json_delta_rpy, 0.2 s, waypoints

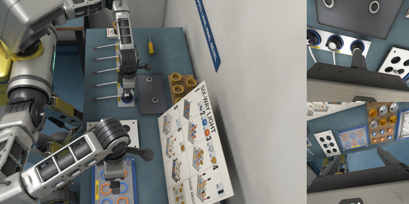R 301 -389 310, 0 0 -100, 0 -100 0, 110. L 366 58 64, 0 0 -100, -1 -100 0, 0. Base. Camera 318 -680 1081, 12 55 -83, 99 -11 7

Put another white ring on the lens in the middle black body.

{"right": {"position": {"x": -0.4, "y": -0.1, "z": 0.4}}, "left": {"position": {"x": 32.0, "y": -5.6, "z": 12.6}, "rotation": {"roll": 0.0, "pitch": 0.0, "yaw": 0.1}, "grip": 0.30}, "base": {"forward": -0.1, "left": 0.1, "turn_left": 0.0}}
